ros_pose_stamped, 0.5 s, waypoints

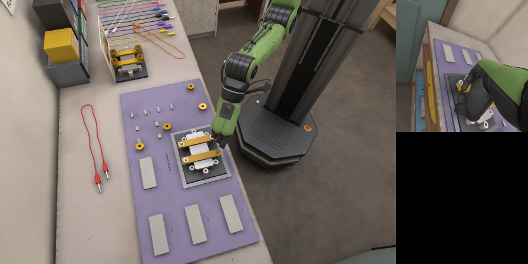R 668 -59 83, 2 1 -100, 97 24 2, 4, tips 18 33 107, 18 58 108, 7 44 68, -10 41 60. Base. Camera 1007 80 728, -41 -30 -86, -59 81 1
pose: {position: {x: 0.6678, y: -0.0591, z: 0.0825}, orientation: {x: 0.618, y: 0.786, z: 0.008, w: 0.005}}
gripper: {position: 0.0035}
thumb: {thumb_x: 0.0179, thumb_y: 0.0326, thumb_z: 0.1069}
index: {index_x: 0.0182, index_y: 0.0583, index_z: 0.1085}
middle: {middle_x: 0.0068, middle_y: 0.0440, middle_z: 0.0678}
ring: {ring_x: -0.0098, ring_y: 0.0413, ring_z: 0.0599}
base: {forward: 0.0000, left: 0.0000, turn_left: 0.000}

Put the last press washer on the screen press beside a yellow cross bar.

pose: {position: {x: 0.6707, y: -0.0593, z: 0.0799}, orientation: {x: 0.619, y: 0.786, z: 0.006, w: 0.004}}
gripper: {position: 0.0000}
thumb: {thumb_x: 0.0178, thumb_y: 0.0347, thumb_z: 0.1058}
index: {index_x: 0.0192, index_y: 0.0552, index_z: 0.1062}
middle: {middle_x: 0.0068, middle_y: 0.0440, middle_z: 0.0679}
ring: {ring_x: -0.0098, ring_y: 0.0413, ring_z: 0.0600}
base: {forward: 0.0000, left: 0.0000, turn_left: 0.001}
